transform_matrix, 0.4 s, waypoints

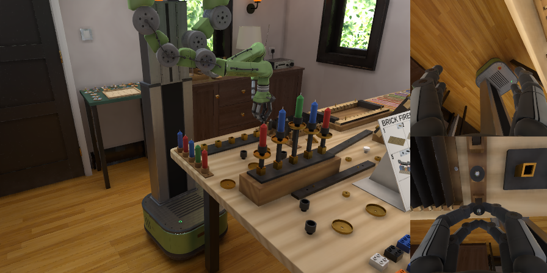R 325 299 67, 0 0 -100, -14 -99 0, 6, tips 18 -10 146, 18 12 146, -18 5 145, -18 -5 145. L 128 465 127, 0 0 -100, 70 -71 0, 126, tips 18 74 147, 18 -74 147, -18 -74 147, -18 74 147. Base. Camera 1305 -827 599, -73 56 -40, 61 79 -2
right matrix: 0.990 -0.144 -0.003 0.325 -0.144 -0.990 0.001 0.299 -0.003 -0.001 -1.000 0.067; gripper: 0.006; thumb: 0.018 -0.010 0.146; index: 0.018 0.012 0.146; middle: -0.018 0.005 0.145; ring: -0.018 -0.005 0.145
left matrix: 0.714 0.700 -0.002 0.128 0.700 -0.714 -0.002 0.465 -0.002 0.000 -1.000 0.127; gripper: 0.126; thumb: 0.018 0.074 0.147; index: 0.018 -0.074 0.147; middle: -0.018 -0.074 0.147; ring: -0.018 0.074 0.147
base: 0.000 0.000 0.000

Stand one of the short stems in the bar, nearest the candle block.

right matrix: 0.990 -0.144 -0.002 0.325 -0.144 -0.990 0.002 0.298 -0.002 -0.002 -1.000 0.089; gripper: 0.000; thumb: 0.018 0.010 0.136; index: 0.018 -0.017 0.130; middle: -0.018 -0.020 0.129; ring: -0.018 0.020 0.129
left matrix: 0.714 0.700 -0.002 0.128 0.700 -0.714 -0.001 0.465 -0.003 -0.001 -1.000 0.127
